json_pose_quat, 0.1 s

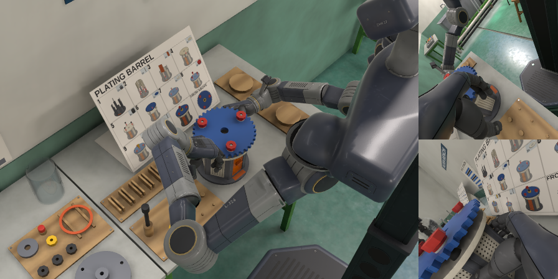R 456 -34 85, -39 91 -14, 92 39 0, 86, tips 15 -8 124, 21 93 126, 4 93 126, -13 93 122, -28 91 108. L 378 181 180, 0 -1 -100, 41 91 0, 50, tips 15 -14 125, 24 -79 126, 6 -79 125, -10 -40 66, -21 -39 59. Base. Camera -102 819 1331, 37 -50 -78, -79 -61 2
{"right": {"position": [0.456, -0.034, 0.085], "rotation": [0.546, -0.416, -0.631, -0.362], "gripper": 0.086, "thumb": [0.015, -0.008, 0.124], "index": [0.021, 0.093, 0.126], "middle": [0.004, 0.093, 0.126], "ring": [-0.013, 0.093, 0.122], "little": [-0.028, 0.091, 0.108]}, "left": {"position": [0.378, 0.181, 0.180], "rotation": [0.001, 0.208, 0.978, -0.003], "gripper": 0.050, "thumb": [0.015, -0.014, 0.125], "index": [0.024, -0.079, 0.126], "middle": [0.006, -0.079, 0.125], "ring": [-0.010, -0.040, 0.066], "little": [-0.021, -0.039, 0.059]}, "base": [0.000, 0.000, 0.000]}

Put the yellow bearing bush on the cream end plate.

{"right": {"rotation": [0.548, -0.415, -0.631, -0.361], "gripper": 0.072, "thumb": [0.015, 0.021, 0.127], "index": [0.020, 0.075, 0.127], "middle": [0.003, 0.087, 0.126], "ring": [-0.012, 0.089, 0.122], "little": [-0.028, 0.092, 0.109]}, "left": {"position": [0.378, 0.212, 0.170], "rotation": [-0.002, 0.126, 0.992, 0.001], "thumb": [0.016, -0.014, 0.125], "middle": [0.007, -0.080, 0.125]}}
